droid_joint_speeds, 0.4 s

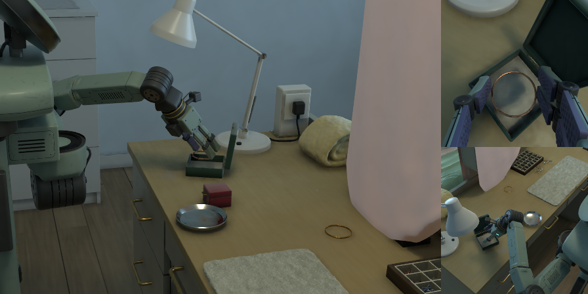R joints -96 101 59 135 93 86 -73, 625 174 817, 57 20 -80, 47 -87 12, 58. Torso joints 410. Camera 125 -1424 1464, 30 88 -36, 95 -31 4

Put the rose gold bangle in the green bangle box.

[0.03, -0.03, 0.13, 0.04, 0.12, -0.05, -0.06, 0.54, 0.000]
